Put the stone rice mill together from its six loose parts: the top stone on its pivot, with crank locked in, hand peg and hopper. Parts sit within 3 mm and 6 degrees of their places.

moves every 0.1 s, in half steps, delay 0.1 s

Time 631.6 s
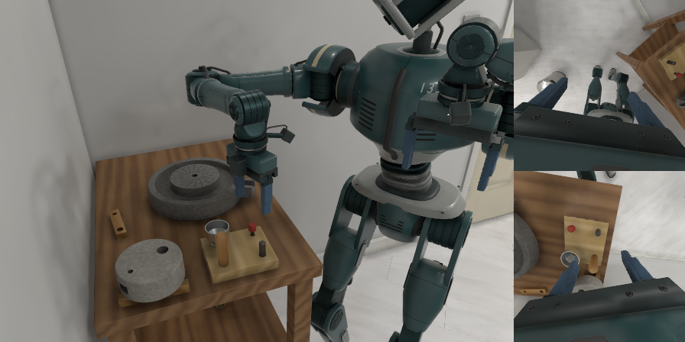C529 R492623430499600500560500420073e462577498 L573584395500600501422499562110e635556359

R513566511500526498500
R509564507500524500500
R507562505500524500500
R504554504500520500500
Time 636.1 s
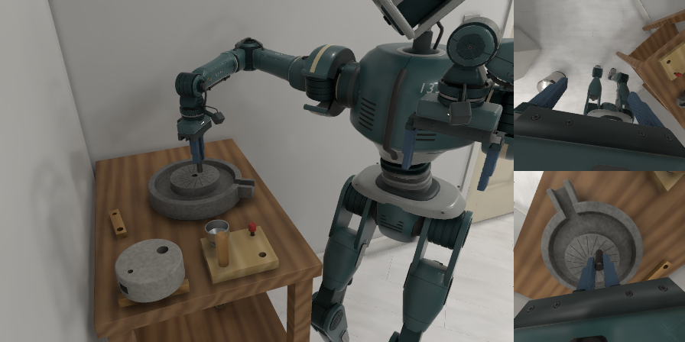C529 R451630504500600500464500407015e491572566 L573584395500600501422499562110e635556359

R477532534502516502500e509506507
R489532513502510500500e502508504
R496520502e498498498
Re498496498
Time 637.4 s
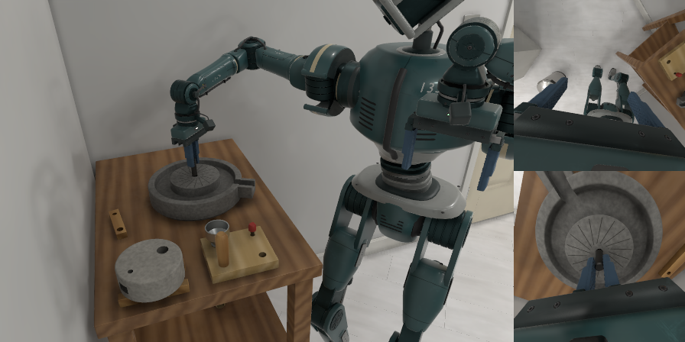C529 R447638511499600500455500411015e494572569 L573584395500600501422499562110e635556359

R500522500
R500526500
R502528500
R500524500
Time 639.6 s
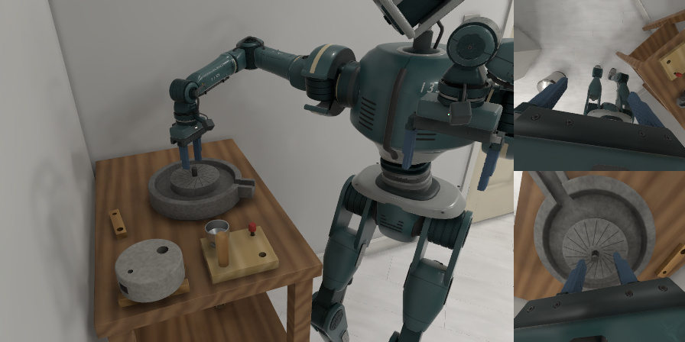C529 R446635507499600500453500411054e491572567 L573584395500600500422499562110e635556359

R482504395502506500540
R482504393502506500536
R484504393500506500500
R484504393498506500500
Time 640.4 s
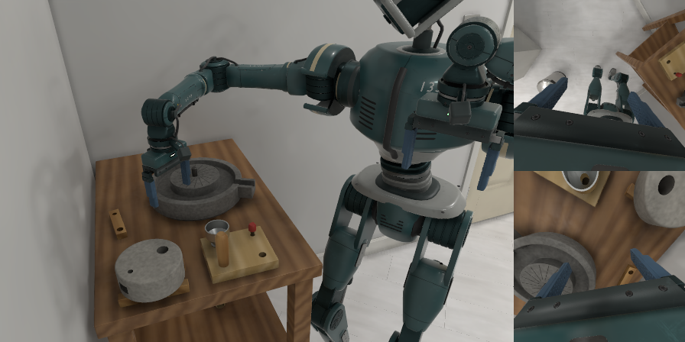C529 R439635461499600501445500416108e466578531 L573584395500600500422499562110e635556359

R482502391498506502500
R482504393498506502500
R480504391498506502500
R480504393498506502500
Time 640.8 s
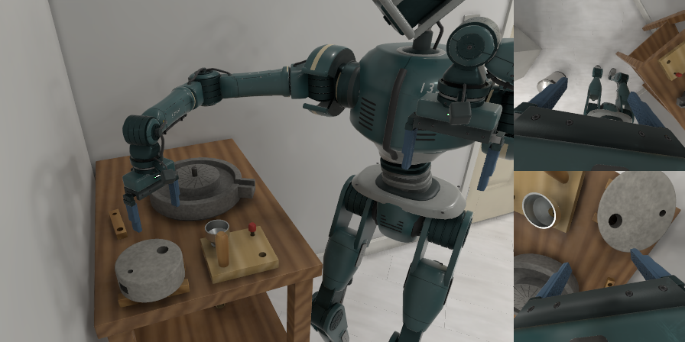C529 R435636438500600501441501419108e462580508 L573584395500600500422499562110e634556359

R482508399498506502500
R483516411498506502500
R488528441
R493536473500504502500
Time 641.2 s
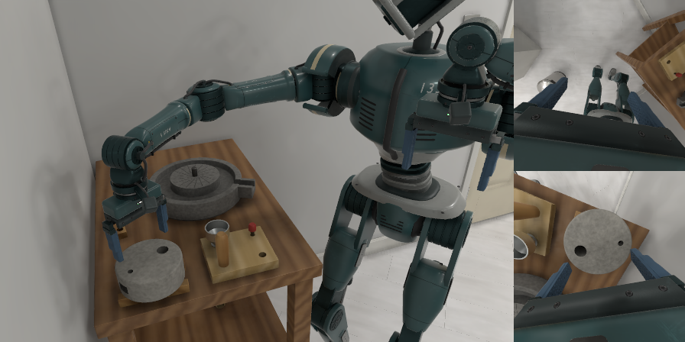C529 R431638417500600501437500422108e465581483 L573584395500600500422500562110e634556359

R495526494
hold
hold
R498500500
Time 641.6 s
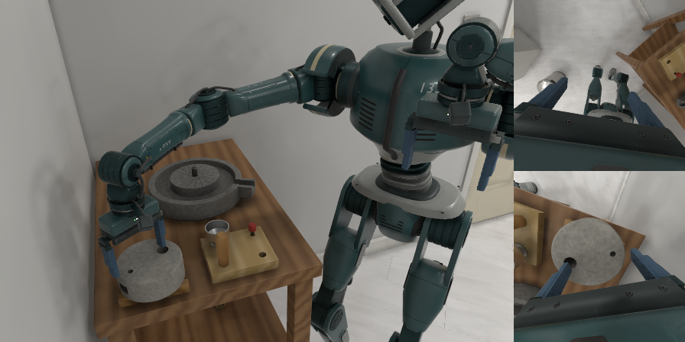C529 R431643413499600501436500423108e467583478 L573584395500600500422499562110e634556359

hold
hold
R500506500
R500514500500500498500
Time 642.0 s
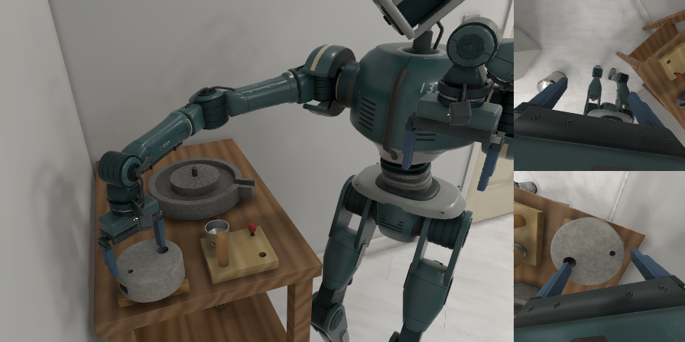C529 R430643413499600501436500423108e467583478 L573584395500600501422499562110e635556359

R500518500
R500518498
R500518498
R500520500
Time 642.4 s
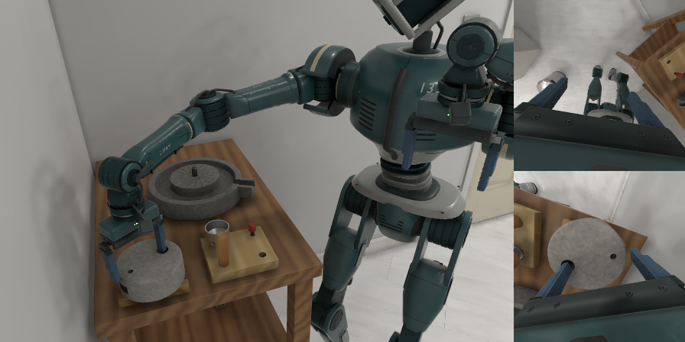C529 R430646413500600501436500423108e468585478 L573584395500600501422499562110e635556359

R500522500
R500520500
R500512500
hold
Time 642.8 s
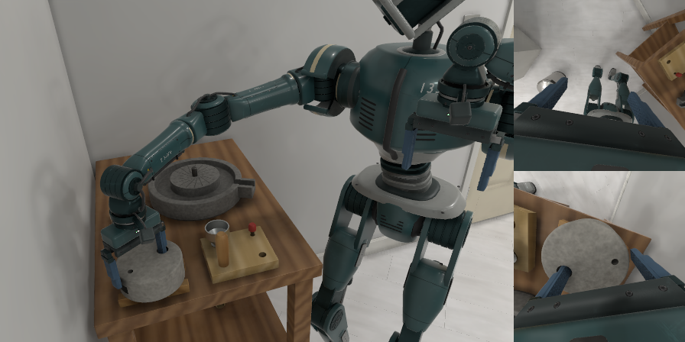C529 R430651413500600501436500423108e468587477 L573584395500600501422499562110e635556359

hold
R500498500500498500460
R500498500500498500460
R500500500500500500460
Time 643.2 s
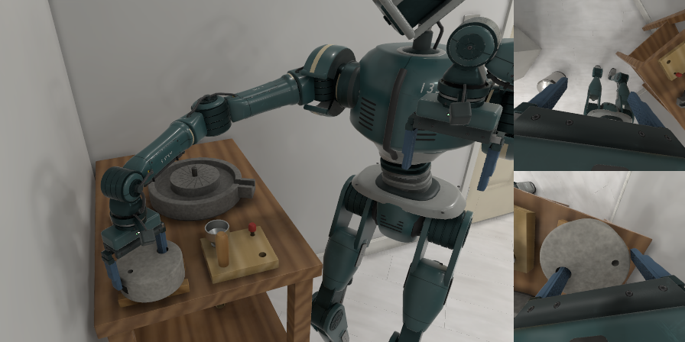C529 R430651413500600501437500423107e468587477 L573584395500600501422499562110e635556359

R498500498498500500460
R498500498498500500490
R498500498498500500490
R498496498498500500490
R498484498498502500500
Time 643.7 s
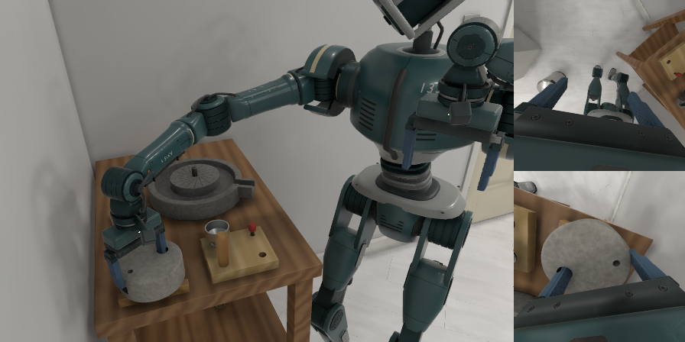C529 R431651413500600501437501423100e468587477 L573584395500600501422499562110e635556359

R498468502498504500500
R500446520498514500500
R506428542500522500500
R510422567502524498500
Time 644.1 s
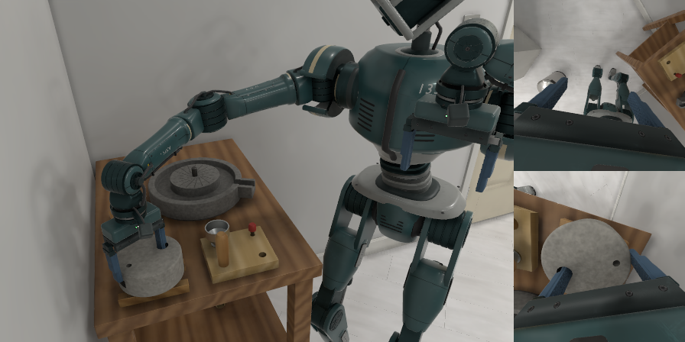C529 R430647416499600500431499427100e467586481 L572584394500600501422500562110e635556359

R514442583502524498500
R513458593502526498500
R515466595502526498500
R513464593502526498500
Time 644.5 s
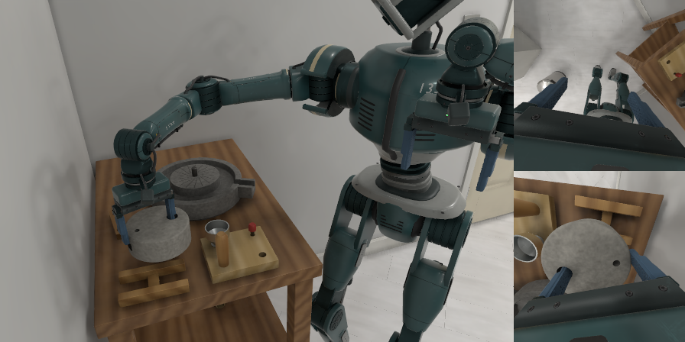C529 R432639434499600500419499442100e462582501 L572584394500600501422500562110e635556359

R515462593502526498500
R515464591500524496500
R513464591500524496500
R513466591502526498500
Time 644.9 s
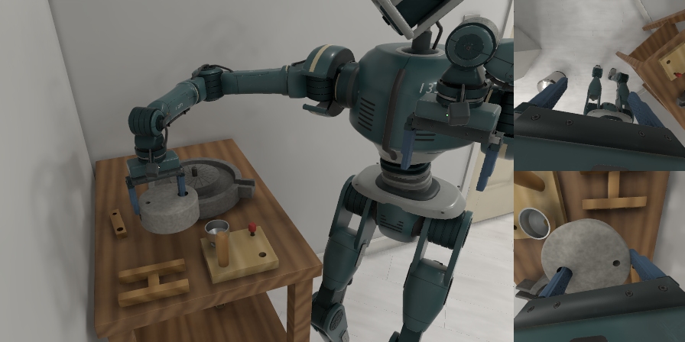C529 R435635454499600500409499458100e464580521 L572584394500600501422499562110e635556359

R513464591502526498500
R513466591500524496500
R513466591500526496500
R515466591502526498500
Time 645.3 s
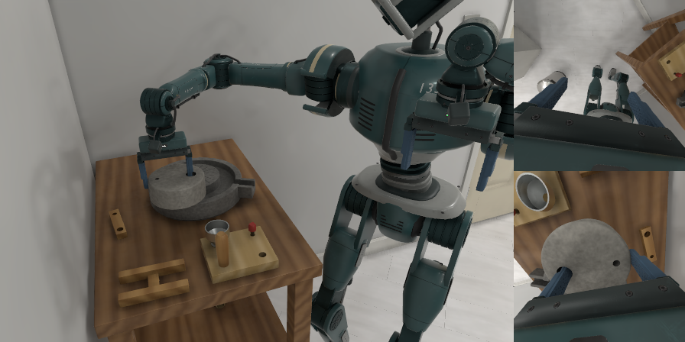C529 R437630474499600500403499477100e469578540 L572584394500600501422500562110e635556359

R513466591502526498500
R513466593500526498500
R513468591500526498500
R513468591500526498500e552494557
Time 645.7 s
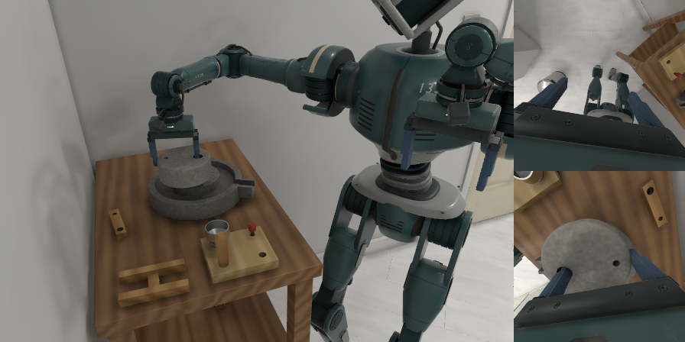C529 R439626494498600500400498496100e480574555 L572584395500600501422500562110e635556359

R512472585500526496500e551498549
R510494565500524496500e539498534
R508514541502522498500e526496522
R506518520502514498500e511498509
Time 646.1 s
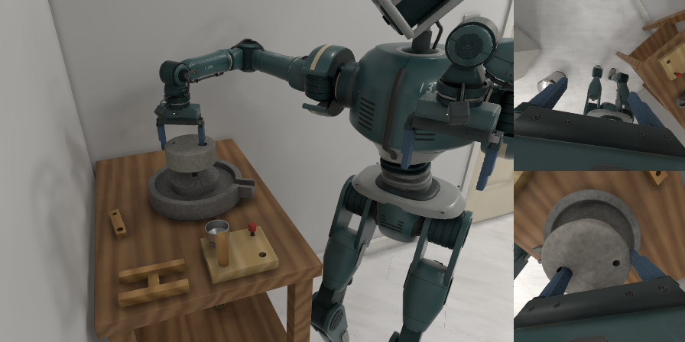C529 R441626511498600500401498515100e491573567 L572584395500600500422500562110e635556359

R505506506e502500502
R504494498
hold
hold
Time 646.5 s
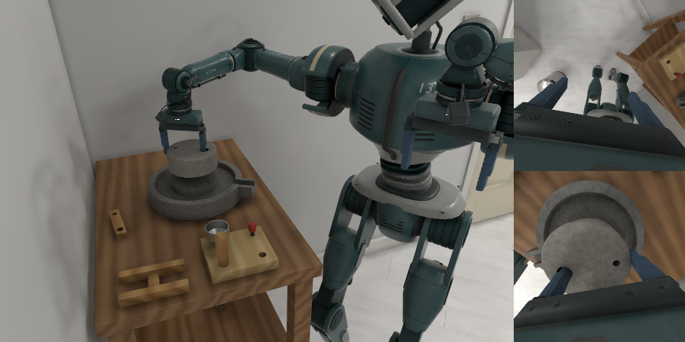C529 R441630512498600501402498519100e493573568 L572584395500600501422500562110e635556359

R504484500500502496500
hold
R502484500498500496500
hold
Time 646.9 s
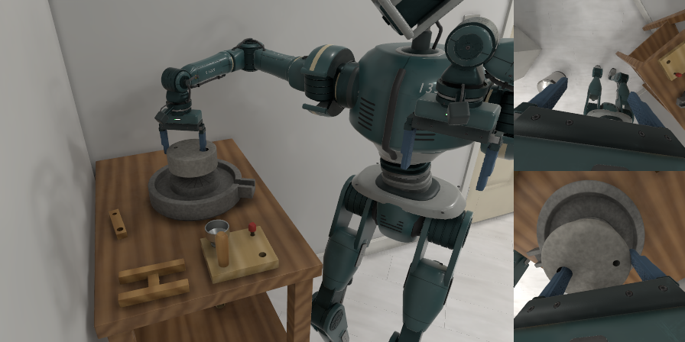C529 R441630512499600501402499520100e492573568 L572584395500600501422500562110e635556359

hold
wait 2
R506484497
R508484497
hold
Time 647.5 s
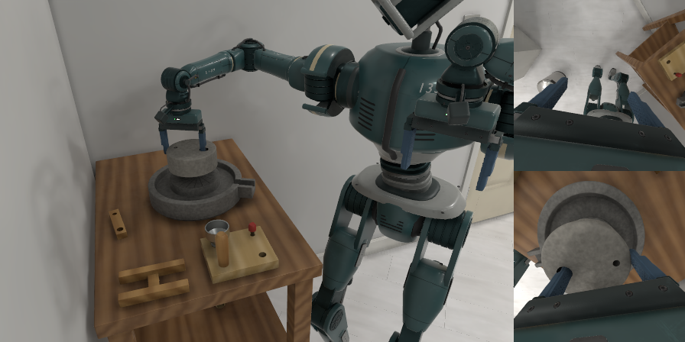C529 R442629512499600500402499519100e493573568 L572584395500600500422500562110e635556359

hold
hold
R502490500502500496500
R502496502
R504498500
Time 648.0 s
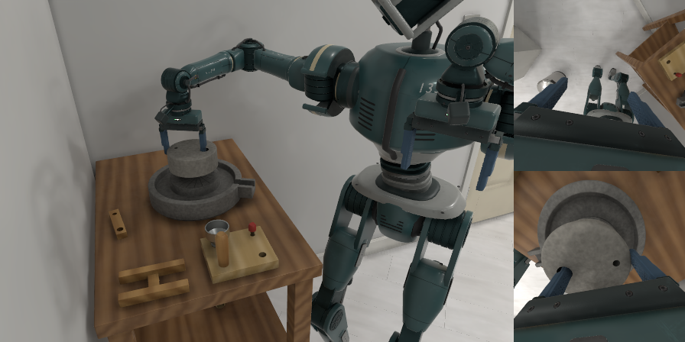C529 R442630512500600501402500519100e492573568 L572584395500600500422500562110e635556359

R504498500
R504500500
R504504500
R504504500
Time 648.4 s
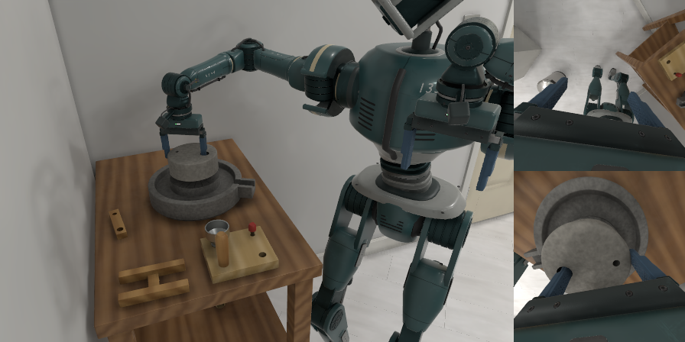C529 R442633512500600501402499519100e492573567 L572584395500600501422500562110e635556359

R504504500
R504504500
R504504500
R502496498
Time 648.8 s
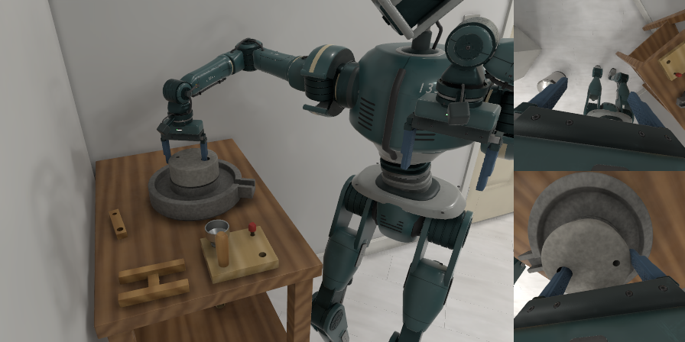C529 R442638512500600501402499519100e492572567 L572584395500600501422500562110e635556359

hold
hold
R504502500500500500514
R504502500500500500507
hold
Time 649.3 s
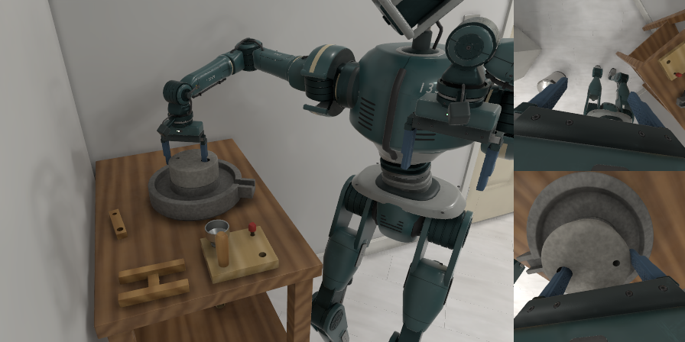C529 R442638512499600501402499519101e492572567 L572584395500600501422500562110e635556359

hold
R500500502
R500486502
R500468500
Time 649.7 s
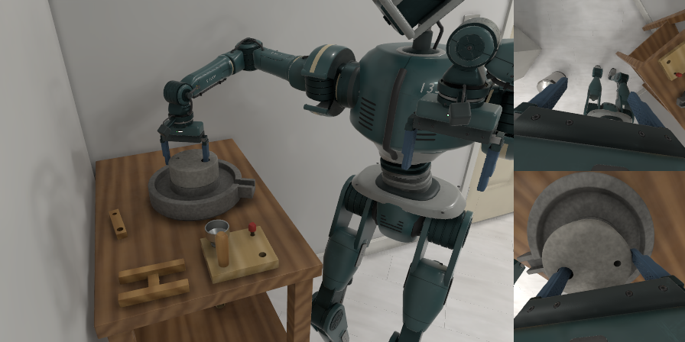C529 R442638512499600501402499519107e492572567 L573584395500600501422499562110e635556359

R500458500500496500500
R493458495500494500470
R473462474502486500500
R451472452502478500500
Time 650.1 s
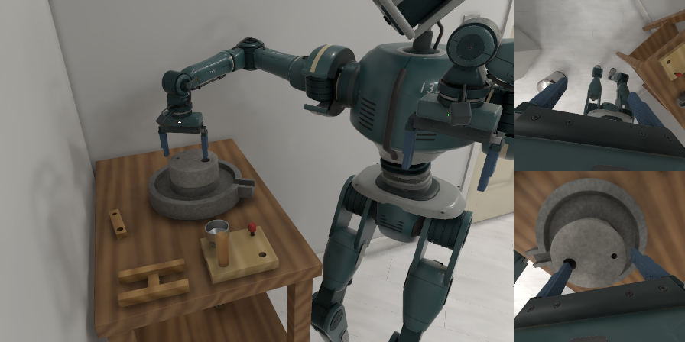C529 R442630512499600501401499517107e492572567 L573584395500600501422499562110e635556359

R434490436500476500500
R423502429500476500500
R421508427500476500500
R421512425500476502500
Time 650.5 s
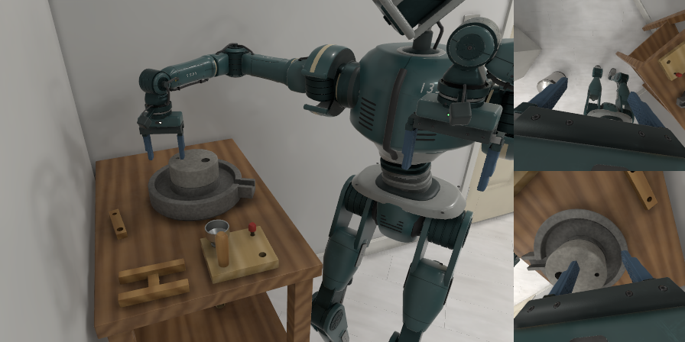C529 R428627499500600502400500500077e479575554 L573584395500600500422499562110e635556359

R423524425500474502500e447512409
R427536431500474502500
R439544446500474502500
R456552460500476502500
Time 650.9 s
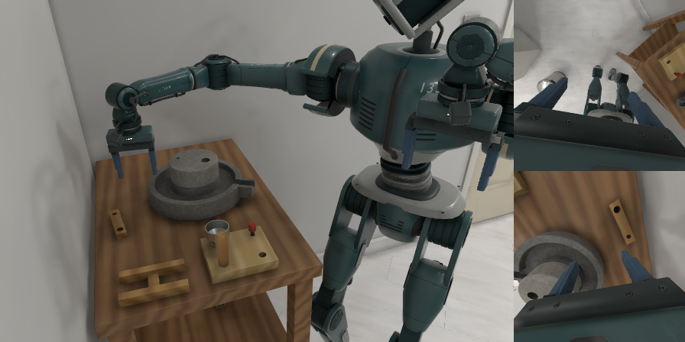C529 R412632483500600501402501482077e467578534 L573584395500600500422499562110e635556359

R467556471500480504500
R474560478500482502500
R480562484500482502500
R487564489500484502500
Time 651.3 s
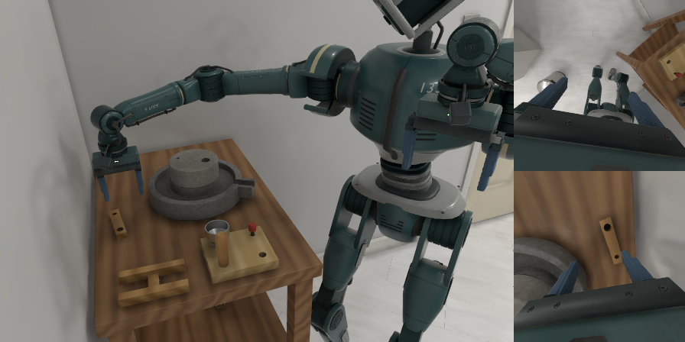C529 R405644476500600502406501466077e464582521 L573584395500600500422499562110e635556359

R493556495500486502500
R498546498500490500500
R500526498500494500500
hold
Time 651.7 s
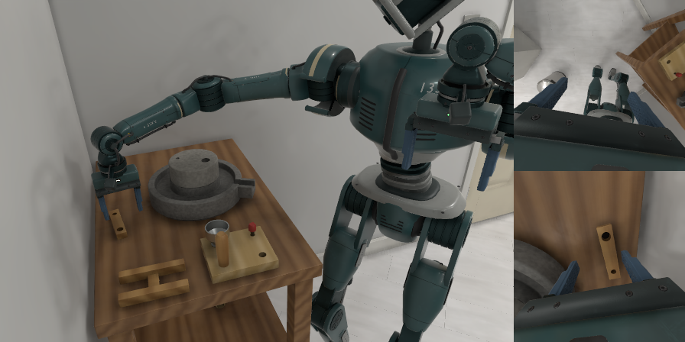C529 R403657475500600502410501456077e463587516 L573584395500600501422499562110e635556359

R500500500
hold
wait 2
R498500500
R496502500
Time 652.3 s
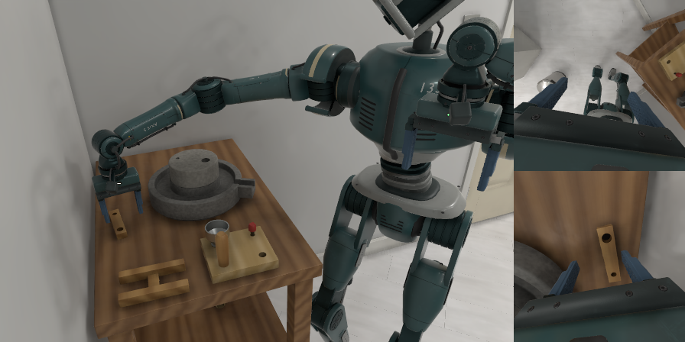C529 R403658475499600502411501455077e463587516 L573584395500600501422499562110e635556359

hold
hold
hold
R500514500498500500500
R500530500
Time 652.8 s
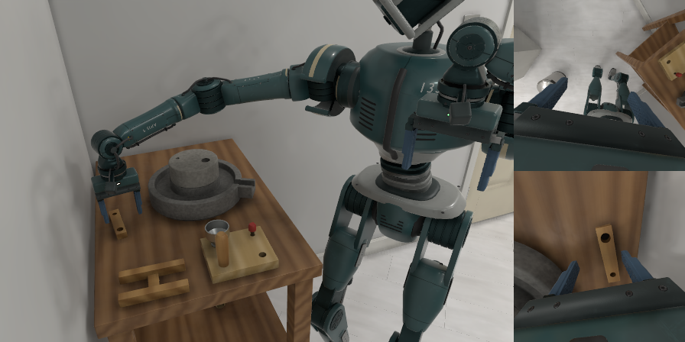C529 R402658475500600502411501455077e463587515 L573584395500600501422499562110e635556359

R500536500498500500500
R498530500
R500518498
R500506498
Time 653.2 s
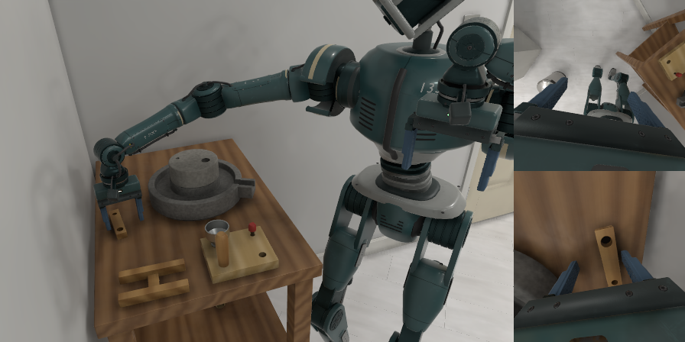C529 R402665475499600501411500455077e464590514 L573584395500600501422499562110e635556359

R500500500
R500500500500500500460
R500500500500500500460
R500500500500500500460
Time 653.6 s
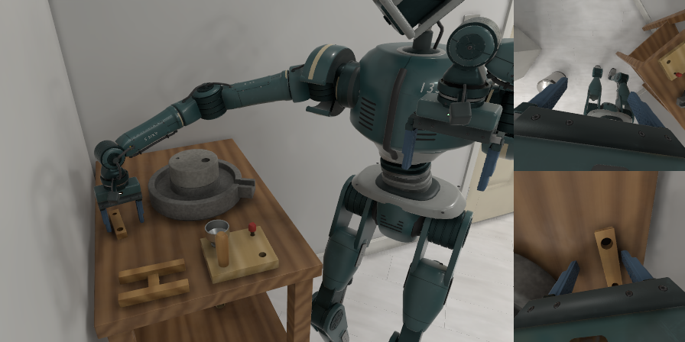C529 R402666475499600501411500455076e464591513 L573584395500600501422499562110e635556359

R500500500500500500460
R500500500500500500460
R500500500500500500460
R500500500500500500460
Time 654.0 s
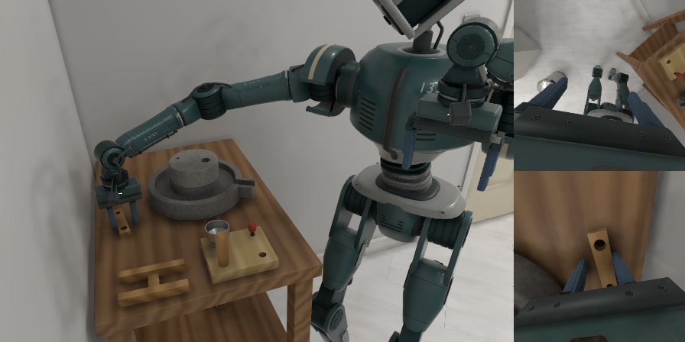C529 R402666475499600501411500455040e464591513 L573584395500600501422499562110e635556359

hold
hold
hold
R500496500
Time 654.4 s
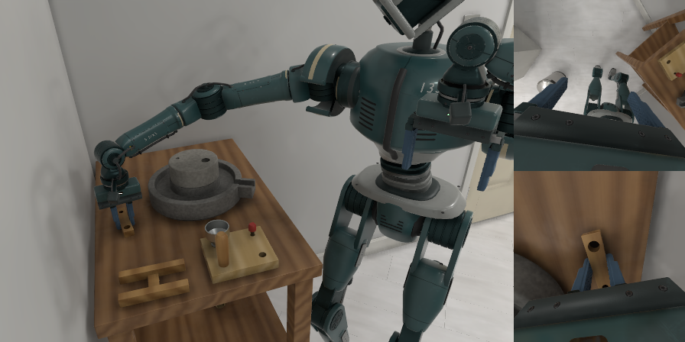C529 R402666475499600501411500455026e464591513 L573584395500600501422499562110e635556359

R500474500
R500450502
R500424502
R500410502
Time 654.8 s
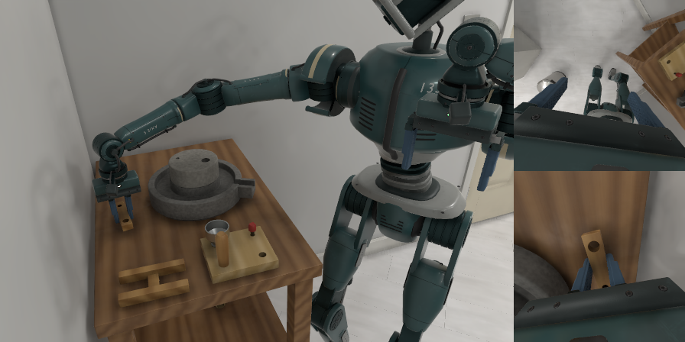C529 R402658475499600501411500455026e463588515 L573584395500600501422499562110e635556359

R500420500502500500500
R500444500
R500472500
hold
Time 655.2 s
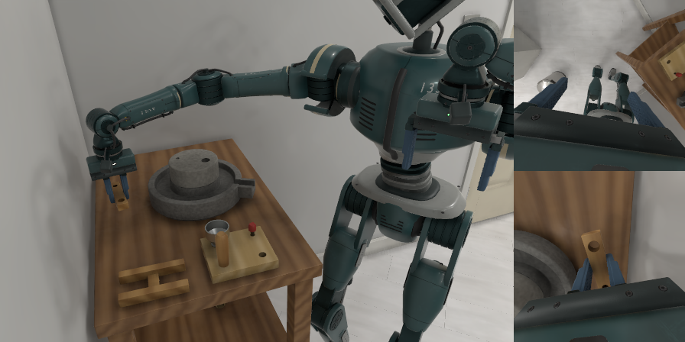C529 R402643475499600501411500455026e463582518 L573584395500600501422499562110e635556359

hold
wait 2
B500500499
B499498490
B498495473
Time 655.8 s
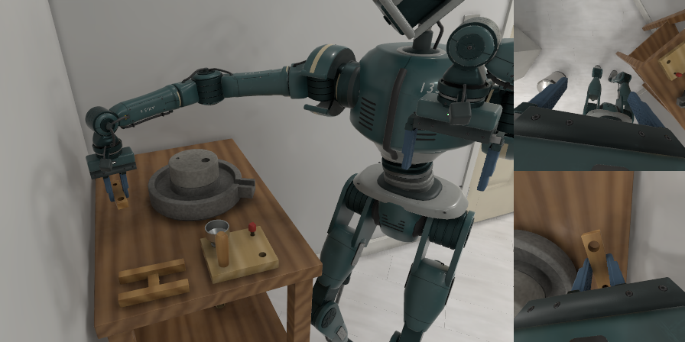C529 R402643475499600502411500455026e463582518 L573584395500600501422499562110e634556359

B497492456
B496490443
B495489437
B495490440
